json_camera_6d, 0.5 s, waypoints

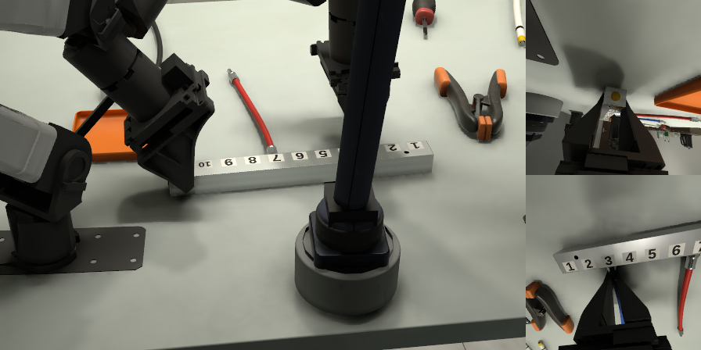R 117 -43 1028, 6 81 58, -99 14 -9, 10. L -90 0 976, 63 58 52, -15 -57 81, 30. Camera 578, -1 -82 -58
{"right": {"position": [0.117, -0.043, 1.028], "rotation": [0.157, 0.568, -0.808, -0.986, 0.139, -0.094], "gripper": 0.010}, "left": {"position": [-0.090, 0.000, 0.976], "rotation": [-0.765, 0.583, 0.274, -0.147, -0.572, 0.807], "gripper": 0.030}}

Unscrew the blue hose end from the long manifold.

{"right": {"position": [0.122, -0.041, 1.029], "rotation": [0.148, 0.576, -0.804, -0.668, -0.541, -0.511], "gripper": 0.001}, "left": {"position": [-0.091, -0.001, 0.977], "rotation": [-0.766, 0.579, 0.278, -0.145, -0.578, 0.803], "gripper": 0.020}}
